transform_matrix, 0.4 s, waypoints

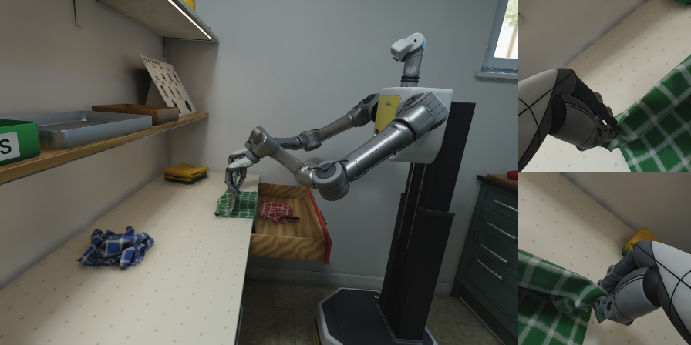R 751 -220 909, 1 0 -100, 100 -6 1, 0, tips 18 46 133, 25 58 136, 7 56 135, -11 51 131. L 720 55 922, 0 -1 -100, -100 -1 0, 0, tips 18 -45 134, 25 -58 136, 7 -57 136, -11 -51 131. Base. Camera 597 1216 1313, 2 -96 -26, -100 -4 7
right matrix: 0.057 0.998 0.005 0.751 0.998 -0.057 -0.005 -0.220 -0.004 0.005 -1.000 0.909; gripper: 0.000; thumb: 0.018 0.046 0.133; index: 0.025 0.058 0.136; middle: 0.007 0.056 0.135; ring: -0.011 0.051 0.131
left matrix: 0.008 -1.000 0.003 0.720 -1.000 -0.008 -0.007 0.055 0.007 -0.003 -1.000 0.922; gripper: 0.000; thumb: 0.018 -0.045 0.134; index: 0.025 -0.058 0.136; middle: 0.007 -0.057 0.136; ring: -0.011 -0.051 0.131
base: 0.000 0.000 0.000

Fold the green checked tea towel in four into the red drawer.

right matrix: 0.025 0.998 -0.054 0.730 1.000 -0.025 0.002 -0.222 0.000 -0.054 -0.999 0.889; thumb: 0.022 0.079 0.115; index: 0.020 0.034 0.124; middle: 0.005 0.045 0.130
left matrix: 0.015 -0.999 -0.048 0.697 -1.000 -0.015 -0.002 0.053 0.001 0.048 -0.999 0.897; thumb: 0.019 -0.054 0.131; index: 0.024 -0.051 0.133; middle: 0.007 -0.054 0.134
